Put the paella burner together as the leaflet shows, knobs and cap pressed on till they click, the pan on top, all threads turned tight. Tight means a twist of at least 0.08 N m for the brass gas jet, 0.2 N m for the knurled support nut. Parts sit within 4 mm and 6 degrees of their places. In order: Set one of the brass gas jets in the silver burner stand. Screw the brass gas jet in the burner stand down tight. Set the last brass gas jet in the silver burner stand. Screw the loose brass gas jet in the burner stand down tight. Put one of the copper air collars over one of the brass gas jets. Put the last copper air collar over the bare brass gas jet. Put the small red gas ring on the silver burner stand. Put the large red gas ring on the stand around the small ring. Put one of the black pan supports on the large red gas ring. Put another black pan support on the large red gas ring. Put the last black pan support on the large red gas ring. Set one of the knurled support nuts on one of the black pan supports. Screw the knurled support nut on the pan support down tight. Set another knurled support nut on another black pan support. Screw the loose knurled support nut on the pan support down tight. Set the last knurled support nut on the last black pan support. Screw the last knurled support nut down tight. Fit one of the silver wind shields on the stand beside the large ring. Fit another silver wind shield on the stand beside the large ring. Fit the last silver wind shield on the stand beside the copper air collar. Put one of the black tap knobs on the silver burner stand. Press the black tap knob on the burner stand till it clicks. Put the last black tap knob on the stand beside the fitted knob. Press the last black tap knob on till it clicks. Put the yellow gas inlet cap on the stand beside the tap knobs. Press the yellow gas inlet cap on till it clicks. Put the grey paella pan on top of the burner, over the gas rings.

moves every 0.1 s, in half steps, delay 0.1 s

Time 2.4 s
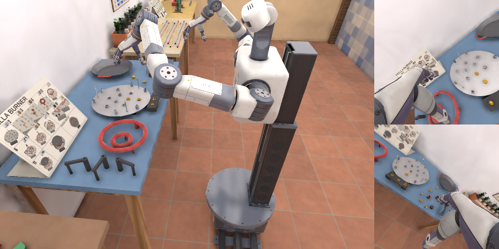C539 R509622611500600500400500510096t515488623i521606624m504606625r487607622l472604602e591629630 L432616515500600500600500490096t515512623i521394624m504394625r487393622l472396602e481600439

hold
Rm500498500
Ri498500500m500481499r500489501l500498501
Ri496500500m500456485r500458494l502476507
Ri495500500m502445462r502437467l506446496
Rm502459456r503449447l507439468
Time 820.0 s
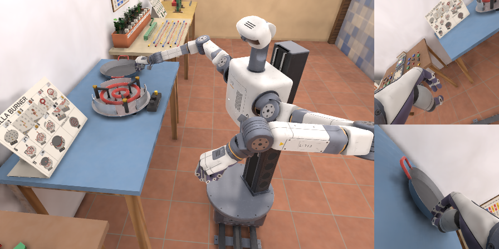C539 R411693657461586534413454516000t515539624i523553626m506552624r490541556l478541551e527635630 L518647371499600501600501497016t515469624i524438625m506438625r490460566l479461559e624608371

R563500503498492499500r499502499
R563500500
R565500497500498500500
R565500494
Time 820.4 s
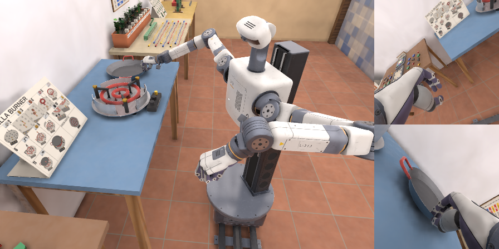C539 R424693656460586532412454513000t515539624i523553626m506552624r490543556l478541551e537627632 L518647371500600501600500497016t515469624i524438625m506438625r490460566l479461559e624608371

R564500491
R561500489500502497500
R562500484
R561500483500504500500
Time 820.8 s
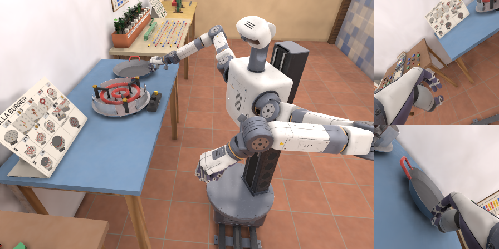C539 R436693653461586533412455514000t515539624i523553626m506552624r490543556l478541551e548623633 L518647371500600501600500497016t515469624i524438625m506438625r490460566l479461559e624608371

R560500480500506500500
R555500481500508500500e541490499
R546500482500506497500e537490498
R528500489e521496499
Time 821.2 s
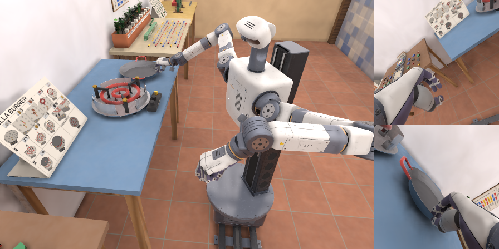C539 R447693649462586534413455518000t515539624i523553626m506552624r490543556l478541551e557621633 L518647371500600501600501497016t515469624i524438625m506438625r490460566l479461559e624608371

Re508496499
R501500498500500500500
Rt501520492m500493497
hold
R498500499
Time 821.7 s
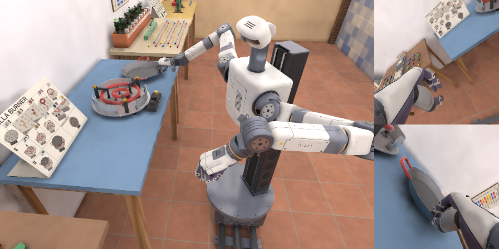C539 R447693649462586535413455519000t515539624i523553626m507551625r490543556l478541551e558621632 L518647371499600500600501497016t515469624i524438625m506438625r490460566l479461559e624608371

R497500498 B500500499
R494500495 B500500498
R490500493500498500500 B500500496
R487500490 B500500495
R485500486500496500500 B500500493
